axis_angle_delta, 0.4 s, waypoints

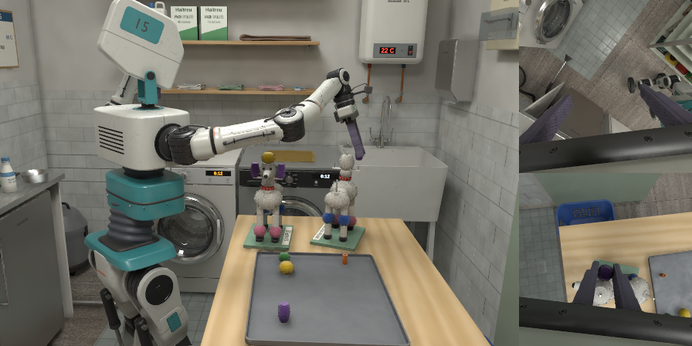R 599 -472 295, 16 -30 -94, -88 -47 1, 26. L 350 476 437, 0 0 -100, 0 -100 0, 128. Base. Camera -689 -1346 621, 66 71 -25, 73 -68 1

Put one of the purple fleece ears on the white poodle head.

right position: 0.0 -0.1 -2.3; rotation: -0.86 0.50 0.07 0.2; gripper: 1.6
left position: 0.0 0.0 0.0
base: 0.0 0.0 0.0
